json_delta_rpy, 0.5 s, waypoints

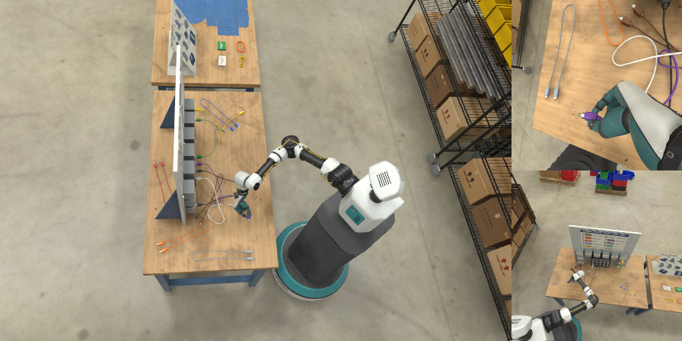R 392 -375 113, -13 84 -53, 59 -37 -72, 2, tips 15 35 125, 16 60 126, 7 44 65, -10 42 58, -21 41 52. Base. Camera 954 41 1968, -37 -29 -88, -77 62 12

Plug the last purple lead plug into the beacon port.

{"arm": {"position": {"x": 0.1, "y": 0.3, "z": 0.0}, "rotation": {"roll": 0.0, "pitch": -0.1, "yaw": 0.1}, "grip": 0.00, "thumb": {"thumb_x": 0.9, "thumb_y": 9.5, "thumb_z": -2.9}, "index": {"index_x": 1.2, "index_y": -9.3, "index_z": -3.2}, "middle": {"middle_x": 0.0, "middle_y": 0.0, "middle_z": 0.2}, "ring": {"ring_x": -0.2, "ring_y": -0.2, "ring_z": -0.6}, "little": {"little_x": 0.4, "little_y": 0.0, "little_z": 0.0}}, "base": {"forward": -0.2, "left": -30.7, "turn_left": -2.4}}
